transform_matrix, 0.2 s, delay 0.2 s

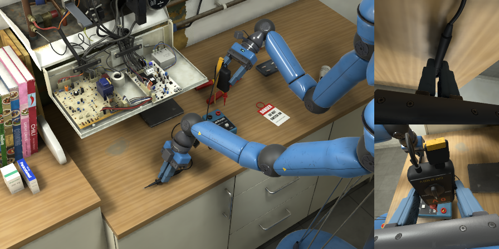R 517 -344 1006, 51 70 -50, 81 -59 0, 62. L 668 4 826, 36 35 -87, -71 71 0, 11. Camera 377 1169 2312, 13 -69 -72, -98 -19 1
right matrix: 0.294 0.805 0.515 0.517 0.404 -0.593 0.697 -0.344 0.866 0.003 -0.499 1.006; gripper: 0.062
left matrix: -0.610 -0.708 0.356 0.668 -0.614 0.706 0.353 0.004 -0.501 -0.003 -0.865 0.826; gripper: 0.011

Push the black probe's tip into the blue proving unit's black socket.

right matrix: 0.292 0.805 0.516 0.516 0.402 -0.593 0.698 -0.344 0.867 0.003 -0.497 1.007; gripper: 0.052
left matrix: -0.607 -0.738 0.296 0.645 -0.709 0.671 0.218 -0.023 -0.359 -0.078 -0.930 0.861; gripper: 0.000
